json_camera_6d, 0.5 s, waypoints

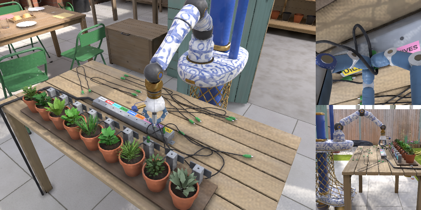R -12 83 1034, 2 82 57, 1 -57 82, 3, tips 0 -4 132, 11 7 131, -11 6 132. Base. Camera 736, -1 -81 -58
{"arm": {"position": [-0.012, 0.083, 1.034], "rotation": [-1.000, 0.006, 0.021, 0.014, -0.573, 0.820], "gripper": 0.003, "thumb": [0.000, -0.004, 0.132], "index": [0.011, 0.007, 0.131], "middle": [-0.011, 0.006, 0.132]}, "base": [0.000, 0.000, 0.000]}

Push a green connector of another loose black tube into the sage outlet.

{"arm": {"position": [-0.014, 0.091, 1.033], "rotation": [-1.000, 0.001, 0.020, 0.016, -0.570, 0.822], "gripper": 0.000, "thumb": [0.000, -0.001, 0.131], "index": [0.009, 0.005, 0.131], "middle": [-0.007, 0.004, 0.130]}, "base": [0.000, 0.000, 0.000]}
